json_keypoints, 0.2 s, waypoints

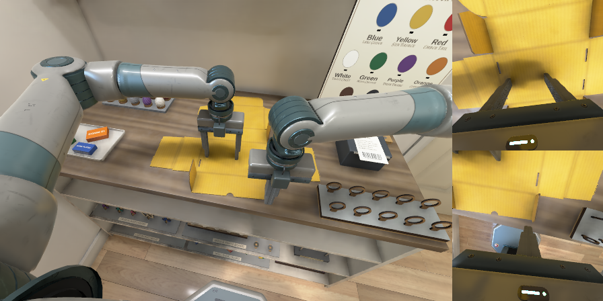R 402 -34 50, 0 0 -100, 12 -99 0, 0. L 554 131 15, 0 0 -100, 12 -99 0, 90. Base. Head 13 48. Camera 127 18 525, 65 15 -74, 22 -97 0
{"right": {"points": [402.0, -34.0, 169.9, 400.8, -24.3, 49.9, 403.1, -44.2, 49.9]}, "left": {"points": [554.3, 131.3, 134.7, 560.5, 76.9, 14.7, 547.6, 185.8, 14.8]}, "base": [0.0, 0.0, 0.000], "head": [0.227, 0.839]}

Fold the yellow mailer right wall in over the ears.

{"right": {"points": [403.6, -33.6, 169.2, 402.6, -23.8, 49.2, 404.9, -43.7, 49.2]}, "left": {"points": [554.8, 131.3, 121.2, 561.1, 77.2, 1.0, 548.4, 185.9, 1.3]}, "base": [0.1, -0.1, 0.000], "head": [0.210, 0.839]}
